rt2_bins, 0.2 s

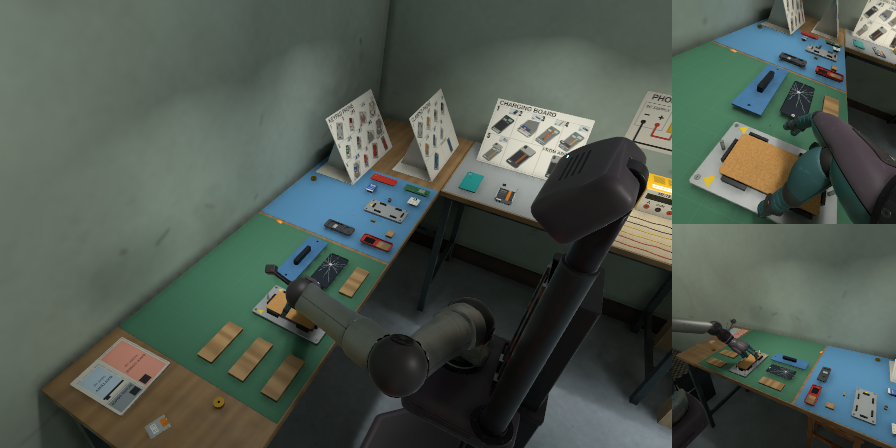R 520 44 66, 38 0 -92, 2 -100 0, 96, tips 15 -12 123, 24 106 124, 6 106 125, -10 40 66, -21 39 59. Base. Camera 46 741 1012, 36 -70 -62, -87 -49 5

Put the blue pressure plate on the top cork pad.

0 132 121 129 127 135 142 0 128 132 128 128 126 128 128 126 128 128 128 128 128 128 128 128 128 128
